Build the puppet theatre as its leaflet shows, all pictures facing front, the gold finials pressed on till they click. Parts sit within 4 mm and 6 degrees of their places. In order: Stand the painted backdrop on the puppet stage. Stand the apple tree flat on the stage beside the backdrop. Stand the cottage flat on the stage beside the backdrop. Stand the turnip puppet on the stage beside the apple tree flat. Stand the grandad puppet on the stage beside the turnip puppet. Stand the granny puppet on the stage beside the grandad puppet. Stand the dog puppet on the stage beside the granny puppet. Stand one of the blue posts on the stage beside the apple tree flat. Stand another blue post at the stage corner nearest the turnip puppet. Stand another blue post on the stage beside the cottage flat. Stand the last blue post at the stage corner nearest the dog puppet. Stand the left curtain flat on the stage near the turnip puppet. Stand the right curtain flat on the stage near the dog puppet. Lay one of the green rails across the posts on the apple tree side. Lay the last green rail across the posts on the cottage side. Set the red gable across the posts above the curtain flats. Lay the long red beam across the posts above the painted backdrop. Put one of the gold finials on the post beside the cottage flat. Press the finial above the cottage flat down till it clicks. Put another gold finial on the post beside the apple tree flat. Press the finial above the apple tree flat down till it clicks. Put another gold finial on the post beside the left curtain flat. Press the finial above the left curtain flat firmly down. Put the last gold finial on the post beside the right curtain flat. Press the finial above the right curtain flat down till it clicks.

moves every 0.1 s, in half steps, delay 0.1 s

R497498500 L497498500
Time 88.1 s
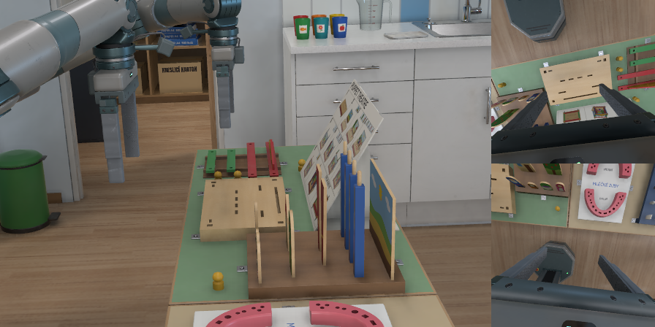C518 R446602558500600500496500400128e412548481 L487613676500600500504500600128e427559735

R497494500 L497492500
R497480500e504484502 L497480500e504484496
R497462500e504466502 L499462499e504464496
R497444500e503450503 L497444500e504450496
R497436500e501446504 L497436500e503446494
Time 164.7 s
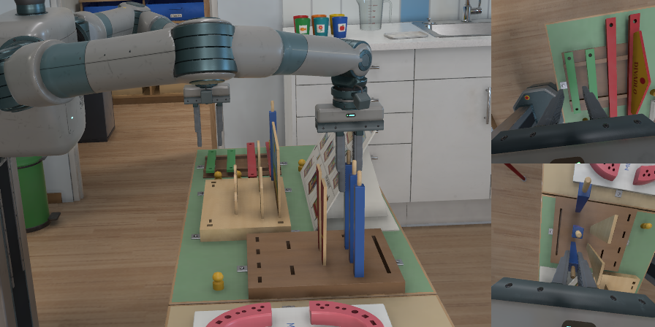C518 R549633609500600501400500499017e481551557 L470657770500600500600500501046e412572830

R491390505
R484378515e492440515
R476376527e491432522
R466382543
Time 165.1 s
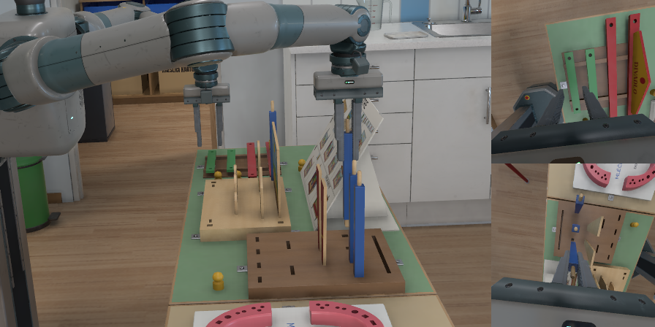C518 R547613611500600501400500499017e479540558 L470656770500600500600500501046e412572830

R457390557
R448404570
R442416581
R435432588
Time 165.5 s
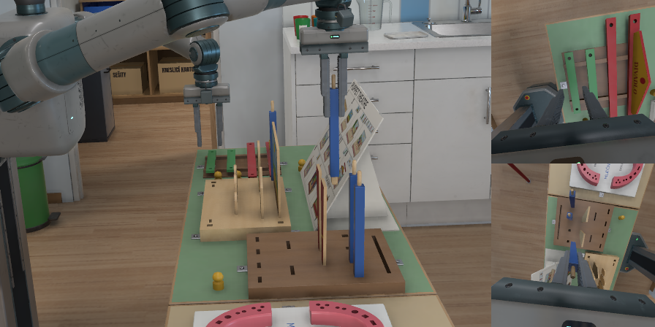C518 R540594622500600500400500499017e477529563 L470657770500600500600500501046e412572830

R430444595
R426456599e501458551
R426466602
R424476603
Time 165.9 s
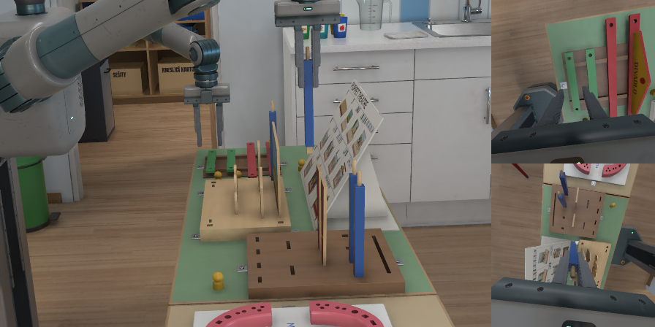C518 R528585639500600500400500499017e477521572 L470657770500600500600500501046e412572830

R423482605
R423490605
R424494606e506474574
R423498608
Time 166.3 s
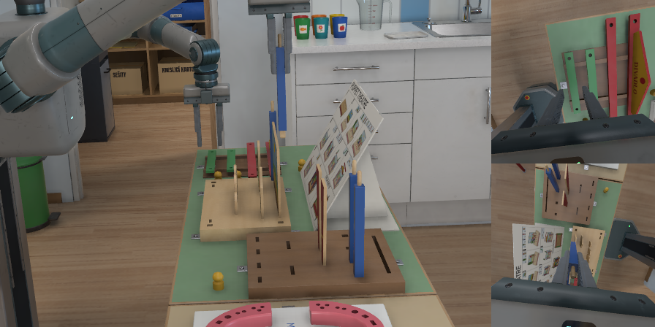C518 R516582656500600500400500499017e477518580 L470657770500600500600500501046e413572830

R424500606500500500500
R421506606
R423512605
R424520603e500490591
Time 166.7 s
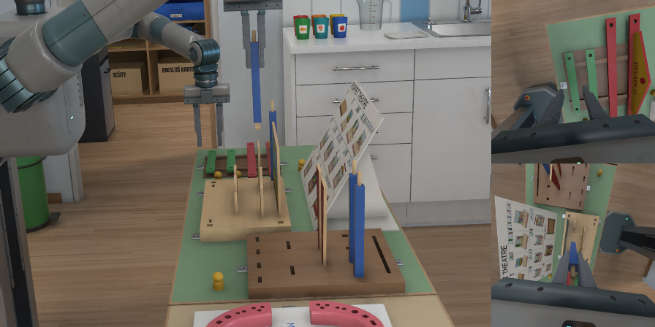C518 R501583678500600500400500499017e478512598 L470657770500600500600500501046e413572830

R426528602
R427538598
R430548595
R435564588
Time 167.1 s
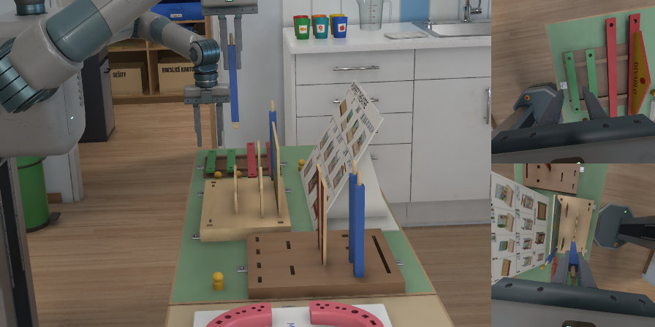C518 R488589697500600499400500499017e477512615 L470657770500600500600500501046e413572830

R441578580
R451594568
R458606555e512546571
R470614539e514550558
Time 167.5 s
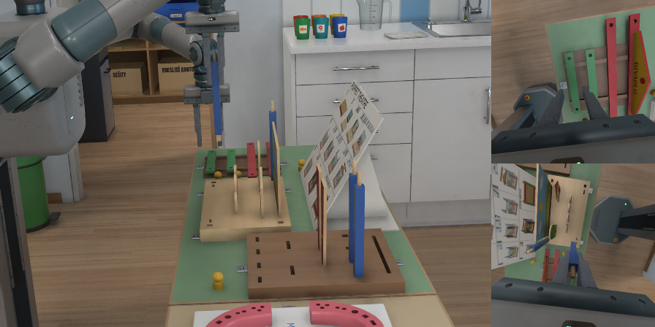C518 R478604711500600499400500499017e479518630 L470657770500600500600500501046e413572830

R479614522
R490594510
R494570503
R497538500
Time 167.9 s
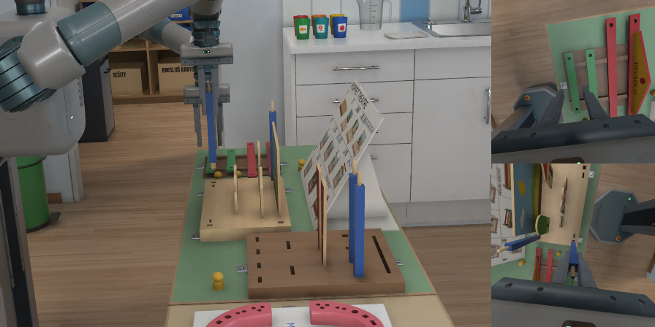C518 R475623715500600500400500499017e481526636 L470657770500600500600500501046e413572830

hold
hold
R497498497
hold
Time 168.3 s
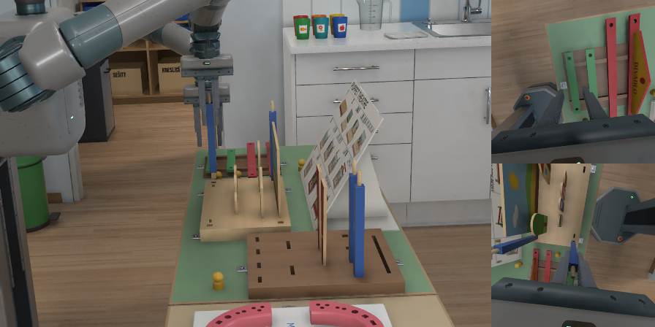C518 R475626716500600500400500499017e482528637 L470657770500600500600500501046e413572830

hold
R497508497
R497518497
R496524496
R497524497
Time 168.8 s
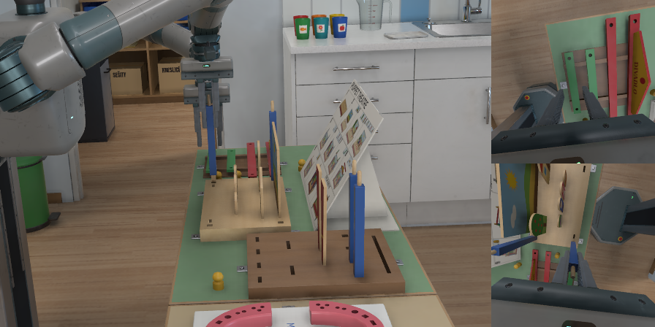C518 R474629715500600500400500499017e482529637 L470657770500600500600500501046e413572830

R499524499
R499522499
R499514499
R497506497
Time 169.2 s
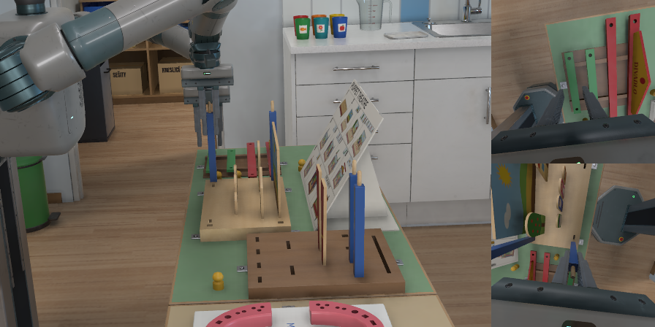C518 R475633715500600500400500499017e483531638 L470657770500600500600500501046e413572830

hold
hold
R499498499500500500519
hold
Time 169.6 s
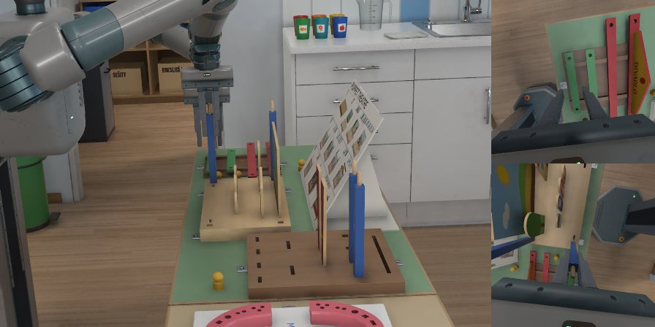C518 R474634715500600500400500499017e483531638 L470657770500600500600500501046e413572830

hold
hold
R497498497
hold
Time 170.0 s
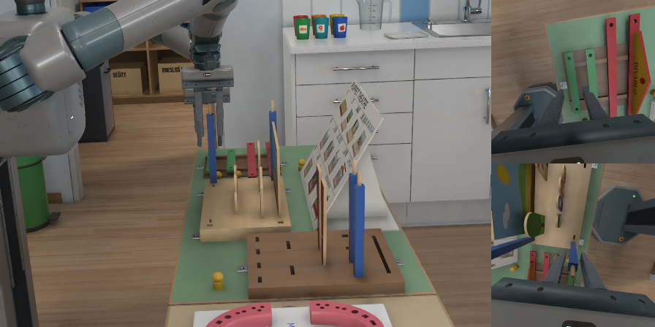C518 R474634715500600500400500499036e483532638 L470657770500600500600500501046e413572830

hold
hold
hold
hold
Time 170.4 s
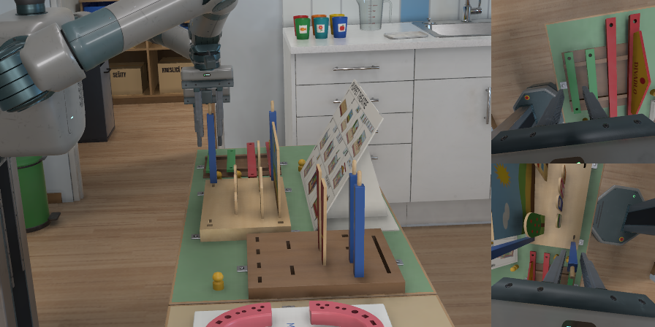C518 R474634715500600500400500499036e483531638 L470657770500600500600500501046e413572830

R499470499
R499442499
R497418497
R499410496e484454485
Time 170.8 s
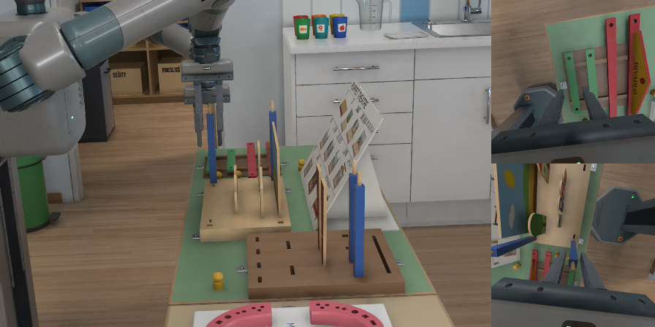C518 R475626715500600500400500499036e482527636 L470657770500600500600500501046e413572830

R500408492
R508412482
R527434450
R547456415
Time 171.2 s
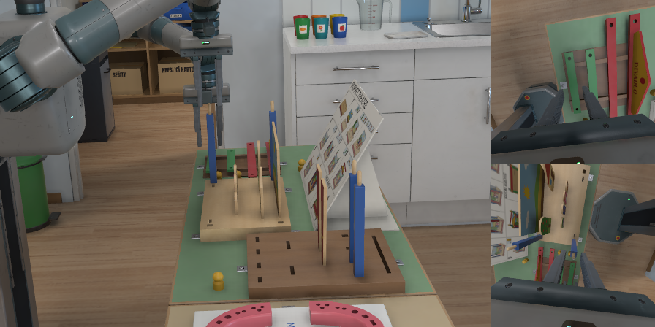C518 R476611712500600500400500499036e479519630 L470657770500600500600500501046e413572830

R560474392
R566484383
R565490385e511506394
R565494388e505508397
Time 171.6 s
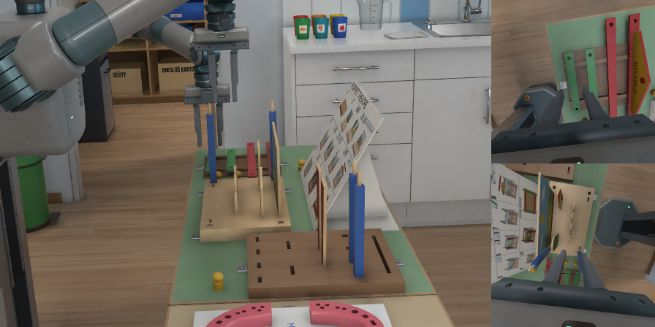C518 R488607693500600501400500499036e482519610 L470656770500600500600500501046e413572830

R563494386e502510400
R565496385e499516400
R566496383e496518402
R566498383500500500503
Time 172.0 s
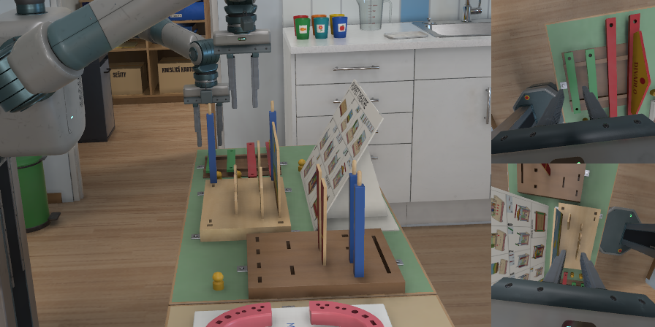C518 R499607675500600501400500499036e482520595 L470657770500600500600500501046e413572830

R565498385
R565500385
R566498386
R566500386e484520430
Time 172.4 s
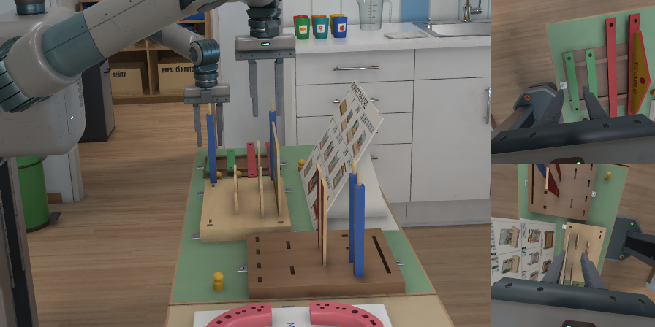C518 R513606652500600501400500499039e480526574 L470656770500600500600500501046e412572830

R565500385
R565500385
R565500385
R565502385
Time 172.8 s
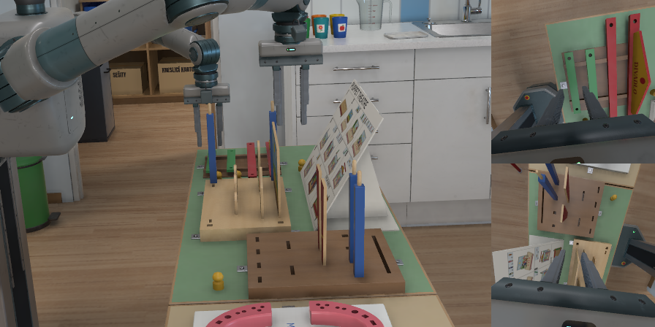C518 R525607632500600501400500499039e477530562 L470657770500600500600500501046e412572830

R566502386
R566502386e490522466
R565504385e493520471
R565506385
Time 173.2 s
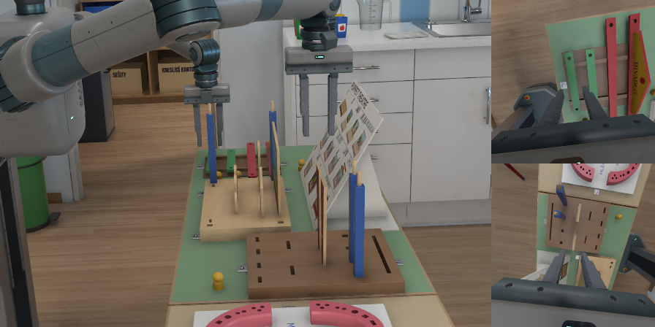C518 R537607612499600501400499499039e474534554 L470656770500600500600500501046e412572830

R563512386
R559524396
R541554429
R518582467
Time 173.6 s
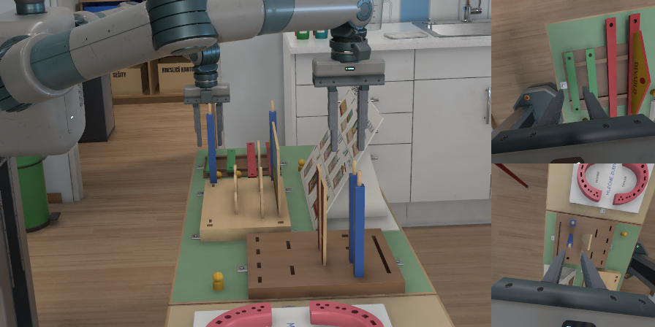C518 R548612594499600501400499499039e474540550 L470656770500600500600500501046e412572830

R503602492
R499602499e515548502
R497588500e511538503
R497566500
